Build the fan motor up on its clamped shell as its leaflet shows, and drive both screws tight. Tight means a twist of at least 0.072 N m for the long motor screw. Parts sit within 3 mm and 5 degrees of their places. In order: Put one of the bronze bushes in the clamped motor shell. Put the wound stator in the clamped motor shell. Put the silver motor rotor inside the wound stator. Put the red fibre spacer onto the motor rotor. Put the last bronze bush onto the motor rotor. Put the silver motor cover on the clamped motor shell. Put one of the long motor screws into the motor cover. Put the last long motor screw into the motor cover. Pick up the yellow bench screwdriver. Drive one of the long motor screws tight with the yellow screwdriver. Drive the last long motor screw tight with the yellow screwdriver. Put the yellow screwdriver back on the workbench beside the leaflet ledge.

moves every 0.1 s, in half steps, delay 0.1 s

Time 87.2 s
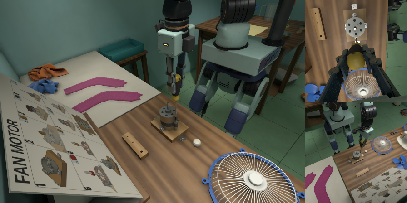C538 R509582373497600501558500581031e570461413

R501500503500380500500
R500498504500382500500
R499500502500382500500
R499500502499382502500
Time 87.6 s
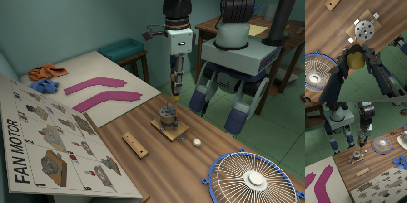C538 R509582374497600499473500596031e567460419

R498500503499380502500
R498498503500382500500
R497500501500384500500
R497500501500382500500e491502500
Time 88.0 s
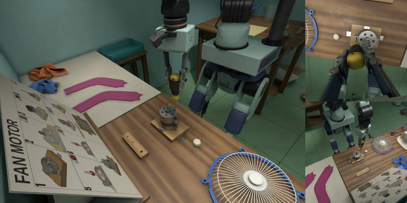C538 R508582375499600497408500539031e564459422

R497500501499382502500
R498500496499380502500
R497498498501382503500
R498498496501382503500
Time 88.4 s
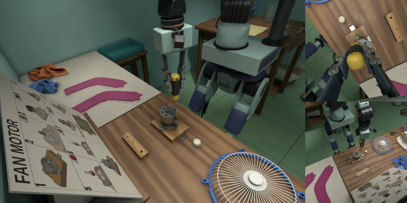C538 R508582374502600497412500453031e561460422

R499500497500382500500
R498500496500382500500
R498500496500382500500
R501502498499390502500
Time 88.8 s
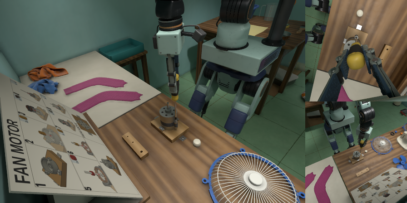C538 R507582373503600500482500402031e558460422

R501508498499430502500
R500512500500484500500
R501510503499546497500
R499506502500594500500
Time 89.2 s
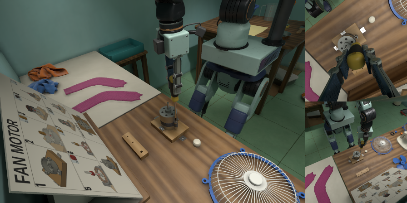C538 R508583373503600501532500405031e556461422

R501504503500616500500
R501504503500618500500e518498492
R501504503500620500500
R502504501500618500500
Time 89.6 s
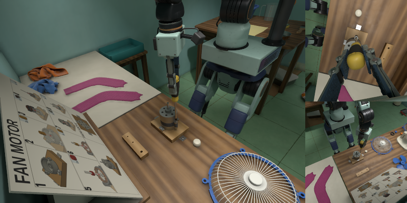C538 R507583374503600498455500410031e559460422

R502504501500620500500
R502504501500620500500
R502504501501620498500
R502504501500622500500
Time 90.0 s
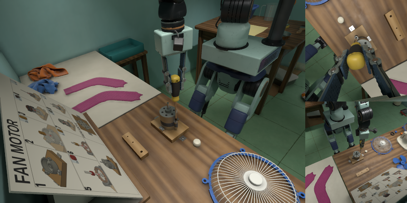C538 R508583374501600497403500478031e562460421

R503504499500622500500
R501504498500620500500e517502482
R501504498501620498500
R502504497500620500500
